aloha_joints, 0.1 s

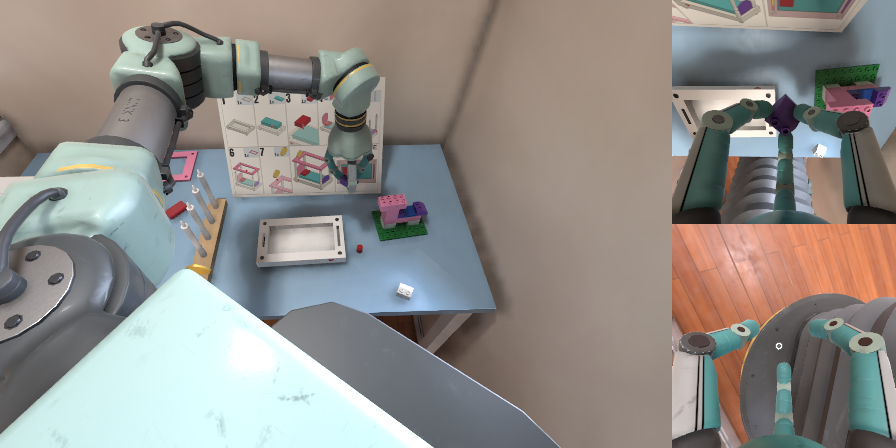R joints -9 15 -50 30 -142 49 95, -93 -237 426, -54 12 -84, 22 97 -1, 60, tips 0 -38 147, 33 19 147, -33 19 147. L joints 86 49 -100 92 -120 91 -5, 523 302 937, 1 -2 -100, 93 -37 1, 30, tips 0 21 145, 21 -10 146, -22 -11 146. Torso joints 433. Base. Head 34 54. Camera 84 42 1459, 49 33 -81, 56 -83 0
[1.508, 0.849, -1.741, 1.607, -2.091, 1.596, -0.090, 0.21, 0.000, 0.021, 0.145, 0.021, -0.010, 0.146, -0.022, -0.011, 0.146, -0.159, 0.253, -0.873, 0.531, -2.482, 0.862, 1.651, 0.42, 0.000, -0.038, 0.147, 0.033, 0.019, 0.147, -0.033, 0.019, 0.147, 0.433, 0.000, 0.000, 0.000, 0.593, 0.940]

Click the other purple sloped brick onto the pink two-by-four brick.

[1.524, 0.676, -1.767, 1.499, -2.050, 1.571, -0.406, 0.11, 0.000, 0.020, 0.145, 0.016, -0.009, 0.145, -0.016, -0.009, 0.145, -0.159, 0.253, -0.872, 0.531, -2.482, 0.861, 1.651, 0.42, 0.000, -0.038, 0.147, 0.033, 0.019, 0.147, -0.033, 0.019, 0.147, 0.433, 0.000, 0.000, 0.000, 0.593, 0.940]
